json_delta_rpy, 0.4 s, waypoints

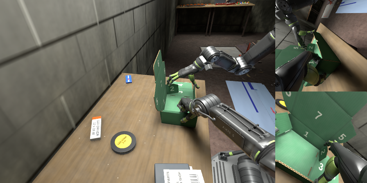R 477 -116 867, 5 2 -100, 100 8 5, 96, tips 15 -32 110, 21 122 113, 4 132 108, -13 120 113, -28 116 94. L 460 106 845, 42 -5 -90, -1 100 -7, 30, tips 16 -28 122, 22 -75 125, 6 -72 124, -10 -42 58, -22 -41 53. Base. Camera 472 654 1356, 28 -78 -56, -95 -30 -6

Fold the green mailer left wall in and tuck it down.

{"right": {"position": {"x": -1.8, "y": -0.3, "z": -4.9}, "rotation": {"roll": -0.2, "pitch": 1.1, "yaw": 0.0}, "thumb": {"thumb_x": -0.1, "thumb_y": -1.2, "thumb_z": -1.0}, "index": {"index_x": 0.0, "index_y": 0.4, "index_z": -0.3}, "middle": {"middle_x": -0.1, "middle_y": -7.6, "middle_z": 4.0}, "ring": {"ring_x": -0.1, "ring_y": 0.0, "ring_z": 0.1}, "little": {"little_x": -0.4, "little_y": 1.1, "little_z": -1.0}}, "left": {"position": {"x": -1.3, "y": 4.5, "z": -9.0}, "rotation": {"roll": -15.3, "pitch": -1.0, "yaw": -6.8}, "grip": 0.11, "thumb": {"thumb_x": 4.5, "thumb_y": -29.7, "thumb_z": -10.6}, "index": {"index_x": -0.9, "index_y": 24.2, "index_z": -6.4}, "middle": {"middle_x": -1.0, "middle_y": 18.0, "middle_z": -6.3}, "ring": {"ring_x": 0.0, "ring_y": -0.9, "ring_z": -1.3}, "little": {"little_x": 0.5, "little_y": 0.0, "little_z": -0.1}}, "base": {"forward": -0.1, "left": -0.1, "turn_left": 0.0}}
